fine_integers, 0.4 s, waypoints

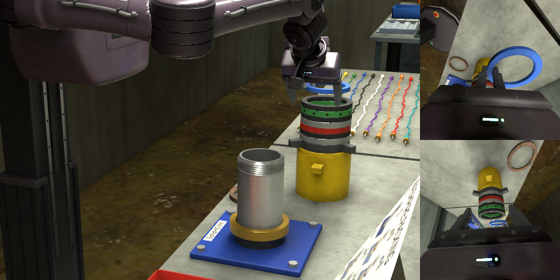R 485 181 275, -1 61 -79, -100 -1 0, 85. L 401 495 234, 13 -22 -97, 86 51 0, 13. Camera 746 -1101 583, -35 89 -30, 93 36 0
48473,18059,27477,-18537,18270,6342,8493,40093,49546,23411,14321,25301,-1854,1297

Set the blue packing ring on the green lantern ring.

48461,18070,27479,-18539,18268,6342,8493,40163,49444,24510,14267,25324,-1850,0
